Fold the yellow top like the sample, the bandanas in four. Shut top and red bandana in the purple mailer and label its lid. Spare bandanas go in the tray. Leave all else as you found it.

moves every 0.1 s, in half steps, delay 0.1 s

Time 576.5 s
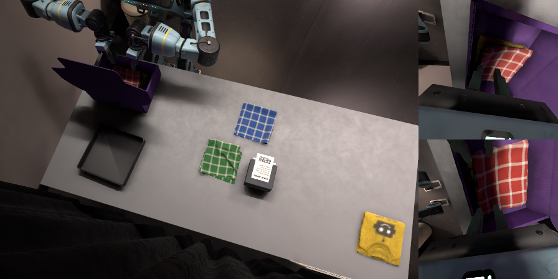C573 R373809445508595468474471408029e297759489 L399810437469593479477471407029e489770429

R479440500498514486506e476480534 L524438489505486511506
R468438497497518482500e465488545 L534438480508482514500
R457444496498522478506e461498553 L544444473509478516505
R447450490497524476500 L552450462509476518500
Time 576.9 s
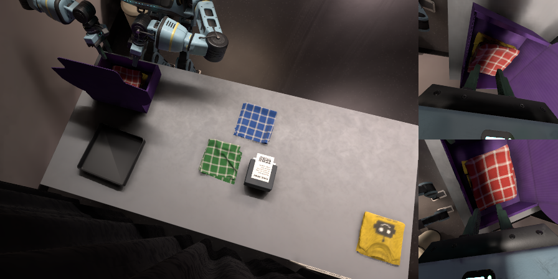C573 R367797446515593465461473412040e292756496 L406797434463591480490475404040e497766431

R440456486497526474506 L558456454510476520506
R432462482497526474500 L561462445512476519500
R427464477497524476506 L562464441512476519506
R424462474497524476500 L561462437510476520500
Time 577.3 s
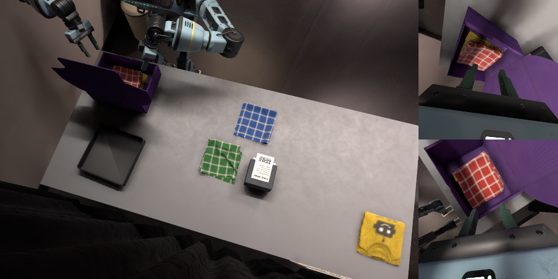C573 R354787442525588459440481422052e283759509 L418787424454586479511482402052e513768437

R425460472497524476504 L558460435509476518505e554504530
R429454470497524476500 L555454436509478518500e541498526
R431450470498522478500 L547448439509478518500e528496519
R439448470496520480500e496500514 L538450443508482514500e513492511
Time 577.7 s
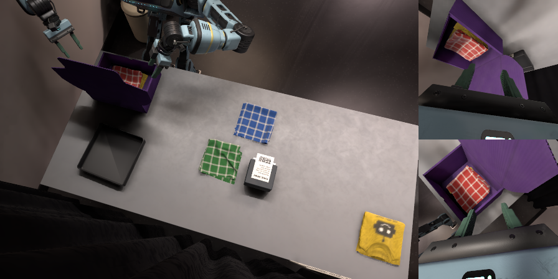C573 R338778437533582452425492434057e278762519 L431778410446581477530492405057e524769444

R448452471497516484503e500494506 L529454448505486511503
R460462478499512490500 L519462459504488507500
R473472485498508494500 L513470471502492506500
R487486491499504496500 L506486486501496504500
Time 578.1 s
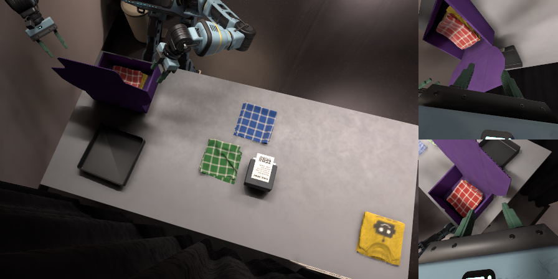C573 R328769431536577448418500443060e277761522 L436769400442577474540499408060e526767445

hold
L500500500
hold
B499500500
B490500500
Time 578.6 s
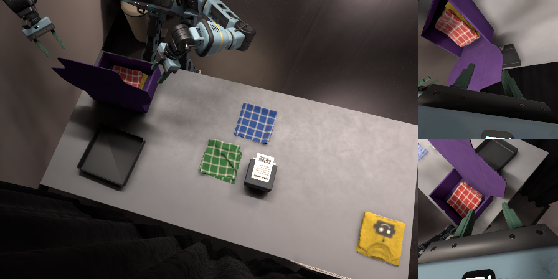C573 R327768431536577447417500444060e277761521 L437767399441577474541500409060e525767445

B475500500
B461500500
B454500500
B455499500
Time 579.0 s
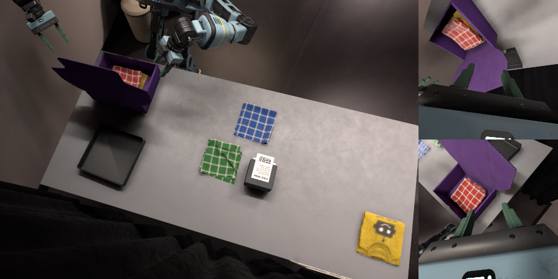C573 R330768442536577447417500444060e280761530 L440768410441577474541500409060e528767454

B465499500
B482500500
hold
hold
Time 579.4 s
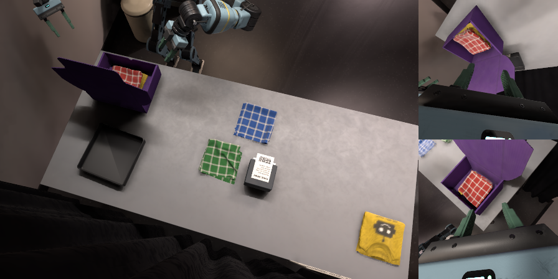C573 R333767455536576447417500444060e284761545 L444767424441577473541500409060e532767468

hold
hold
hold
hold
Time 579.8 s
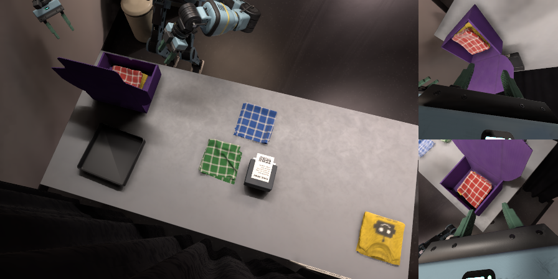C573 R333768454536577447417500444060e284761544 L443767422441577474541500409060e532767468

hold
R495500489 L501500489
R488500481 L502500477500500500497
R484502467 L502502462
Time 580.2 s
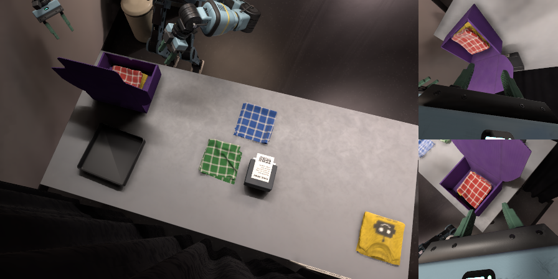C573 R332767452536577447417500444060e284761544 L444767421441577474541500409058e532767467

R479502456500500500497 L501502452
R474500447 L500502442
R473500441500500500497 L496502437
R475502441 L494502435
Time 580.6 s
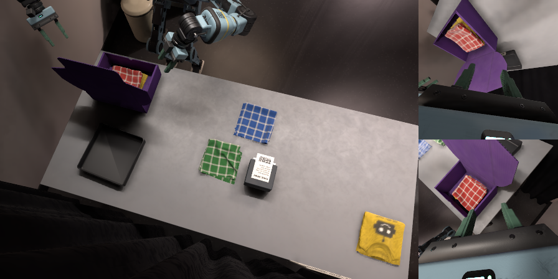C573 R327768442537577447418501443054e286761538 L444768410441577474541500409057e527767464

R475504443 L491504438498500501496
R478504446 L488504443e465492485
R481504447498502501497 L487504448500498500500
R482506451 L488504449
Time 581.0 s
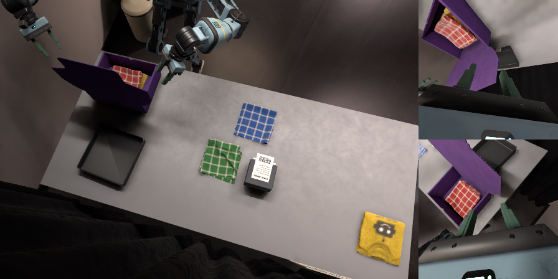C573 R322769430537577448418501443051e291760528 L442769397441577474540500409053e519766460

R485506454498500501497e523488471 L484508453500500500496
R490508457e523490471 L481508457
R497508459e524500468 L477508463498498501497
R515514458 L463514473
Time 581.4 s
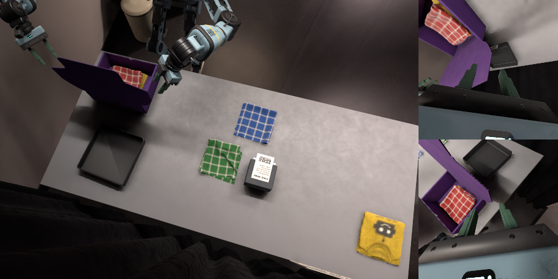C573 R320770421537576447418500443048e296759521 L438770387441577474540500409046e510765457

R531518458500502500493 L451520481500500500496
R535514461 L452516485
R528510469 L459510489
R521506477 L471504492
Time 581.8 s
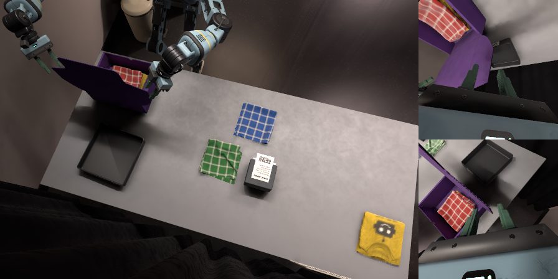C573 R325773412536577447417501444041e302760513 L429773383441577474541500409042e501765454

R515504485 L480502495
R506502492 L489502497
R503500497 L496502499500500500497
L502500499500498500497
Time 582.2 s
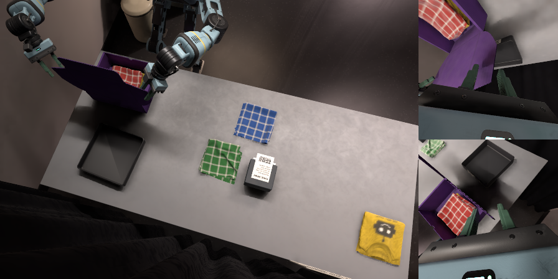C573 R328774409536577447417500444041e305760510 L425774382441577474541500409042e496765453

hold
hold
hold
R498500501501500502497 L496500499498502501497
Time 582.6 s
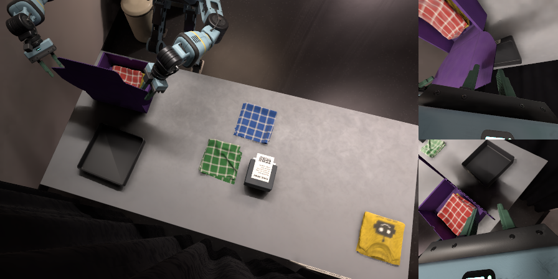C573 R328774409536576447417500444041e305760510 L425774382442577474541500409039e497765453

R499498502 L493500498
R501498504 L492500500501500502497
R502500508 L495498506
R506500513500502500500 L498498513500498500497
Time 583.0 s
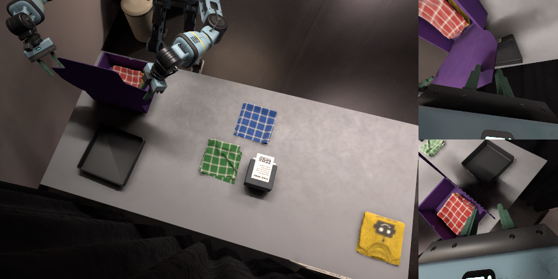C573 R328774410536577447417500444038e305759511 L424774382441576474541500409033e496765453

R509500516500504500497 L501498518
R511500516 L502500520500496500497
R511500516500502500497 L498500521500496500500
R513500515500504500500 L495502520500496500497
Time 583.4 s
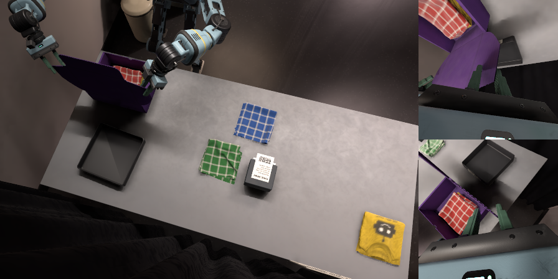C573 R330774413534577446416499446032e302760513 L424774385442576472543500410027e499766454

R515500515500506500497 L495502520500496500500e520498503
R517500514499506498500 L495500520500496500497
R515500515499506498497 L495498518500494500500
R517500514500506500500 L491498519500492500497
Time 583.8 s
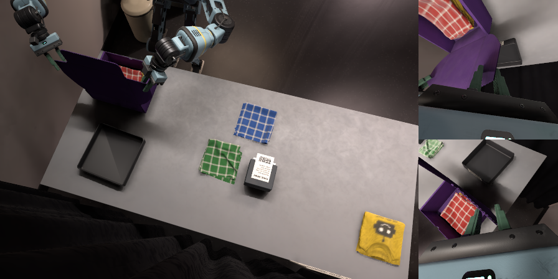C573 R332774416532577444414500450027e300760516 L423774389443576470546499411023e503766454

R518500511500508500497 L491500519500492500500
R517500510500510500500 L492500517500490500497
R517500510500510500497 L490500515500488500500
R519502507500514500500 L488498516501484502497
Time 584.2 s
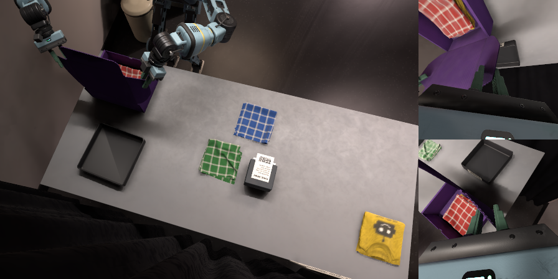C573 R336773419528577442411499455022e298759519 L422774393445576466552499415019e506766455

R519502507500520500497 L486498517500480500500
R518500505500522500500 L487498514500478500497
R516500504500522500497e504484501 L487498512500478500500
R515500502500522500500e506482500 L489498512500478500497
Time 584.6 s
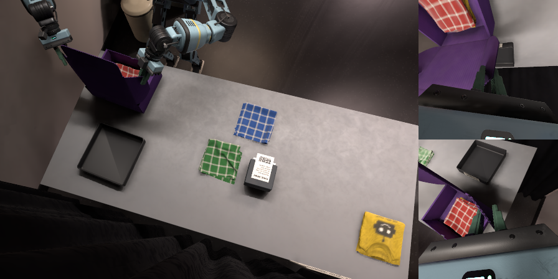C573 R339774420520577439405499468017e298757520 L420774396451576458564499423014e506765455

R515500502500522500497e508484498 L488498510500478500500
R513502502500524500500e509486495 L490500509500478500497
R511502501500520500497e509486495 L492500507500480500500
R506500500500512500500 L497500503500488500497
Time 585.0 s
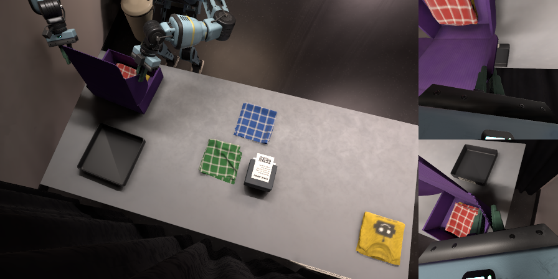C573 R342774421510577437401499484013e299754519 L418774398458576451575499434008e505763455

R502500499500504500497
hold
R494500500500502500497
R500500500500500500500 L500500500500500500500
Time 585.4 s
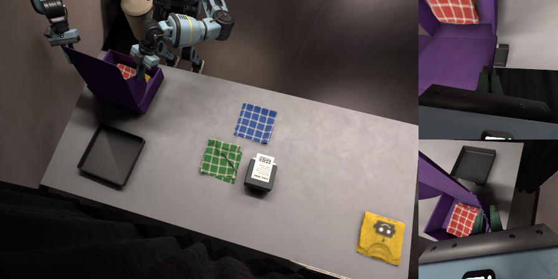C573 R343774421509577436401500486007e300753519 L417774399459576450577500436004e504762455

R498500501500500500497
hold
hold
hold
hold
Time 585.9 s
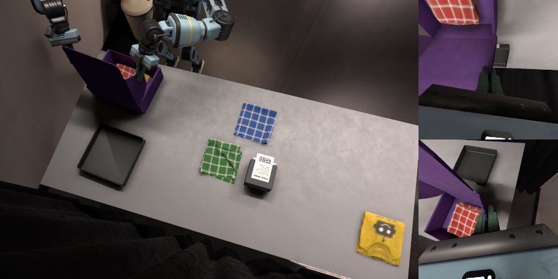C573 R344774421509577436401500485004e300753519 L417774399458576450576500435004e504762455

R496500499500504500507
R496500499500504500492 L502500499500496500497
R496500499499506498500 L502500499500494500500
R495500497499508498500 L502500499500492500500
R495500497500512494500 L504500499501488502500
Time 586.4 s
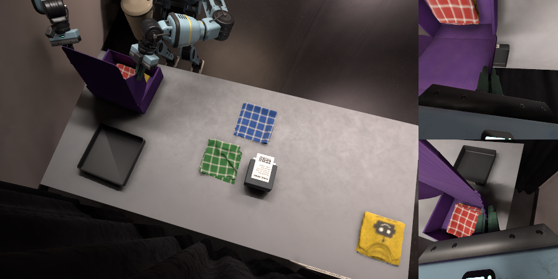C573 R344774421507577436401498486003e300752519 L416774399459576450577499436003e503762455

R497500497500516492500 L502500501501482504500
R496500495498520492500 L502502501502478506500
R496500495498522492500 L502502501502476506500
R498500494498522492500 L503502503502476506500
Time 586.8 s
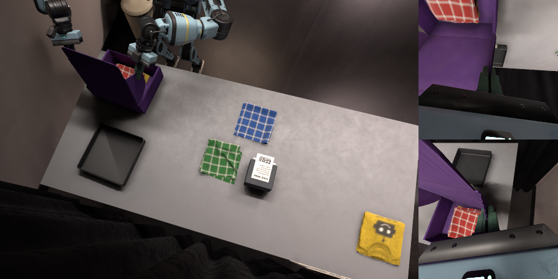C573 R344774420502577436400498495002e302751517 L416774401464576446582499443003e502761455

R498502494498524492500 L503502503502476506500
R499502496498524492500 L501502504502476506500
R499502496496522493500 L502502506502474506500
R499502496496522493500 L502502506500474506500
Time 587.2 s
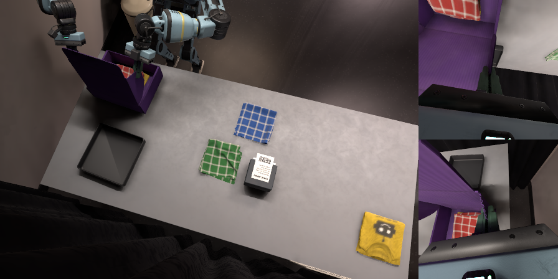C573 R345774419493576435401500510002e304749515 L415774402471576441589500455003e499760455

R499502498494522493500 L502504508498476507500
R499504498493524492500 L502504508498476507500
R500504500491524492500 L503504510498476507500
R500504500491522492500 L503506510496476507500e494496500
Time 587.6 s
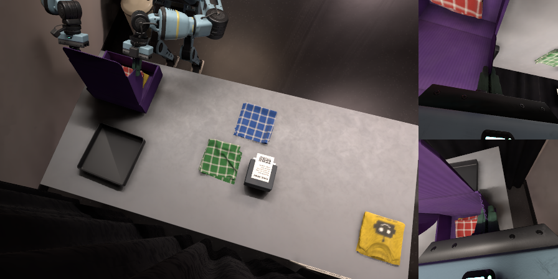C573 R346774419485574434403501524002e307748514 L414774404478574436595501469003e497759454

R502504501490520493500 L503506510494478508500e498496501
R501506504490520493500 L503506512494478508500e496500499
R502506506490518493500 L503508512494480508500e494498500
R500508508488514493500e495500506 L504508513492484509500e502504499
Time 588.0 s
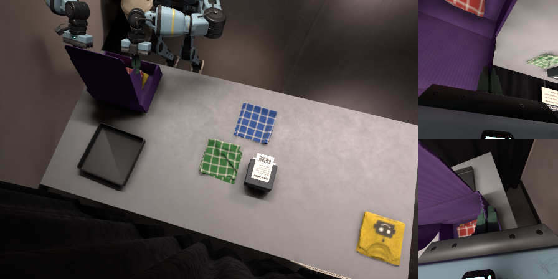C573 R348774420476570432407504537002e309747512 L414775407485570430598503482002e495758454

R499508511486508496500 L508510512492490509500e510510499
R499510513486504496500 L510512512490494509500e515510500
R498510515487502498500 L510512512490496507500
R499512517487502498500 L510512512490496507500
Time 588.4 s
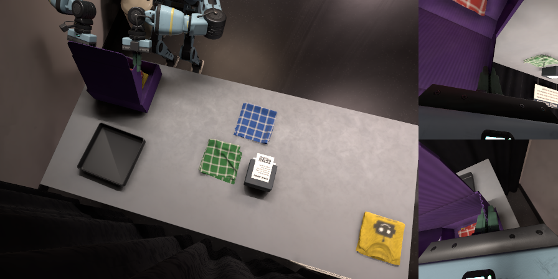C573 R349776422471563428409506542002e308747513 L414777411487563424599505487002e496759454

R499512517488502495500 L510512512490496509500
R499512517488502495500 L510512512492496509500
R498512515488502495500 L509512510491496507500
R498512513490502495500 L509512508493496506500
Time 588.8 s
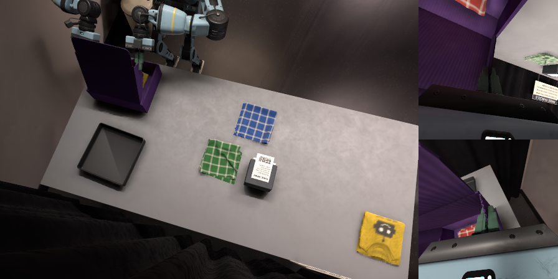C573 R350777425470555422409508541002e305748515 L415779414485555418599507487002e499761454

R497510511492502494500 L508510506496496507500
R496508509 L507508502498496507500
R496508507496500495500 L506506500
hold
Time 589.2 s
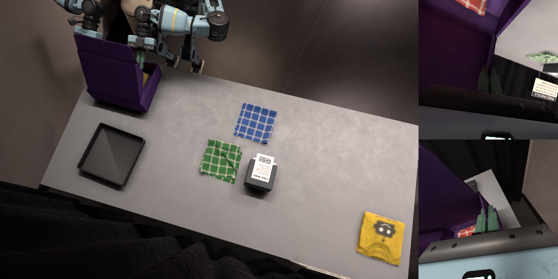C573 R351779428469549419409509541003e304749516 L415781416484550415599508486002e500762454

R494506502500502492500
hold
hold
R495506504498500492500 L506504498502496506500
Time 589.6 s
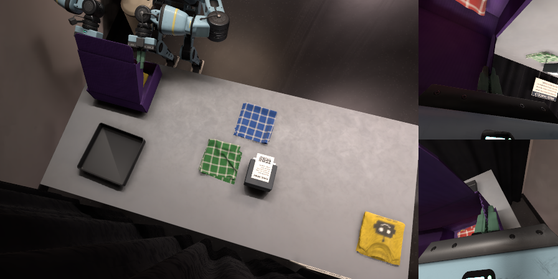C573 R351779428469549419409509540003e304750516 L415781417484549414599508486002e500763454

R497508505496500495500 L506506500500496506500
R498510507494502495500 L507508504498496507500
R498510509492502494500 L508510506495498506500
R499512513490500495500 L508512506493498506500
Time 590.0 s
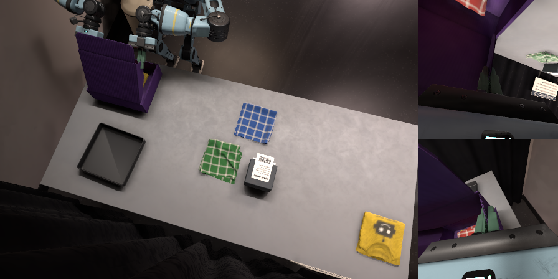C573 R351779429468546417409509540003e304750516 L416782417484547413599509486002e500763454

R500514515489500497500 L507514508492496509500
R500516515489500497500e491506507 L509516508490496509500
R500516515488500495500e490508507 L509516510490498507500
R500516515488500495500 L509516508490498507500
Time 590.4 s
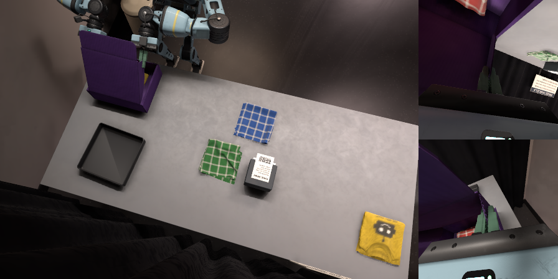C573 R352781432467538414409510539003e303751516 L416785420483539409598510486002e501766454

R500516515488500495500 L507516508490498509500
R500518515489500497500 L509518508490498509500e506514500
R500516515489500497500 L509518508490498509500e506512500
R500516515488498495500 L508518506490498509500
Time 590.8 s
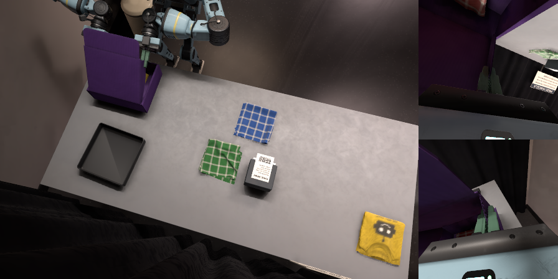C573 R353784434466529410408511538003e303754515 L417789423482529406598511484002e501769453

R498518513488498495500 L508520506490498509500
R498518513489498497500 L508520506490498509500
R502520514489500497500e496512499 L508520506490498509500
R506522515488498495500e521466494 L508520506490498509500e497520497
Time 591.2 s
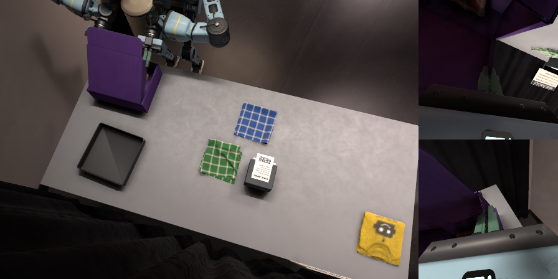C573 R354787437466519408408512537003e303757514 L418792425481520404598513483002e501772453

R504522513490498495500e544416495 L507518504490498509500
R501520512493498496500e561400495 L507516502492498509500
R497522511493498496500e569416493 L506518505492498507500
R495520512493498496500e560442491 L505516503492500507500
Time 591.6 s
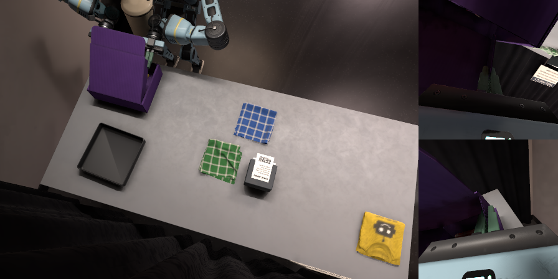C573 R355790440465508407408513536003e313743511 L419796427481510402597514482002e499776453

R495518510494500495500e547466491 L505514503494500508500
R494514508496500495500e530480496 L506512500496500507500
R493512506e516488499 L506510498
Re503494503 L505506496502498506500
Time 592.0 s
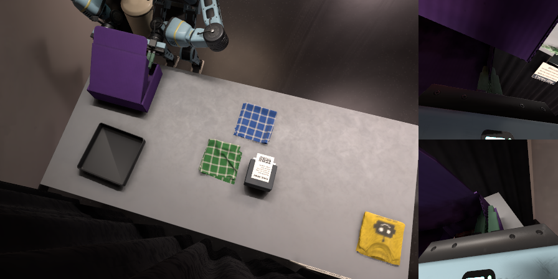C573 R355793441466501406407514534003e326734508 L419799428480503402597515481002e498779452

R492508502502498493500
hold
hold
L500500500500500500500
